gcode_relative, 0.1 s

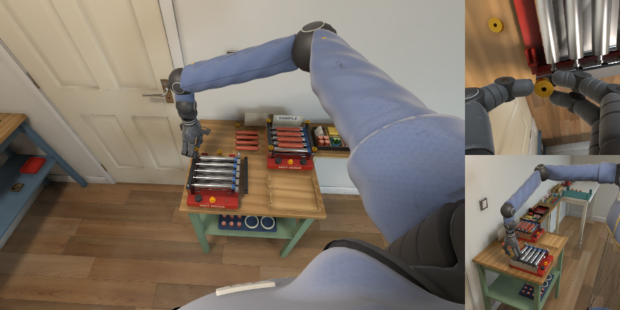R 798 -78 101, 0 0 -100, -79 61 0, 22, tips 0 -23 159, 15 21 160, -15 21 160. Base. Head -19 51. Camera 131 -30 867, 59 -20 -78, -33 -94 0

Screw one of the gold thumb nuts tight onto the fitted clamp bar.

G91 G1 X-0.1 Y0.9 Z-0.3 A0.0 B0.0 C10.6 S21.5
